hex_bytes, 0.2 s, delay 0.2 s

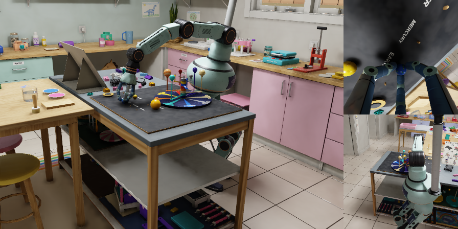R -249 541 1742, -23 95 -20, -72 -30 -63, 23, tips 0 -18 147, 17 10 147, -17 10 147. Base. Camera 1331, 1 34 94, 100 -2 0

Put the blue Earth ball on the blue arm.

80582477D800800800F4C8008008007F17F27FC80F7F27FC800800800
